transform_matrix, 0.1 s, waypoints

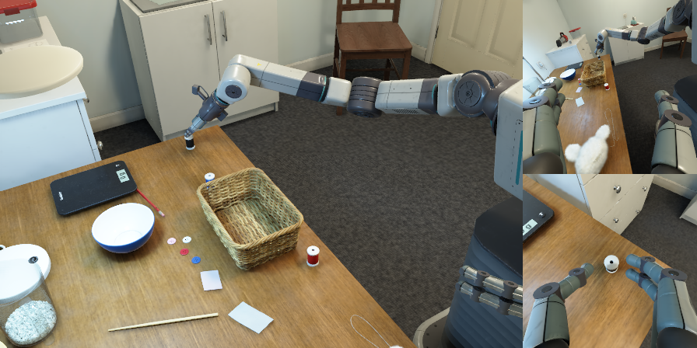R 618 -849 81, 43 -51 -74, -76 -64 0, 46, tips 0 -32 145, 12 31 146, -12 31 146. L 491 117 310, 0 -96 -26, -95 8 -29, 126, tips 0 75 145, 12 -74 147, -12 -74 147. Camera 985 351 847, -35 -71 -61, -88 47 -4
right matrix: 0.479 -0.764 0.432 0.618 -0.568 -0.645 -0.511 -0.849 0.669 -0.001 -0.743 0.081; gripper: 0.046; thumb: 0.000 -0.032 0.145; index: 0.012 0.031 0.146; middle: -0.012 0.031 0.146
left matrix: -0.304 -0.953 -0.003 0.491 -0.251 0.083 -0.964 0.117 0.919 -0.293 -0.264 0.310; gripper: 0.126; thumb: 0.000 0.075 0.145; index: 0.012 -0.074 0.147; middle: -0.012 -0.074 0.147

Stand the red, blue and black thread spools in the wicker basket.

right matrix: 0.478 -0.764 0.433 0.618 -0.568 -0.645 -0.511 -0.849 0.670 -0.001 -0.743 0.079
left matrix: -0.305 -0.952 -0.003 0.492 -0.250 0.083 -0.965 0.116 0.919 -0.293 -0.263 0.310
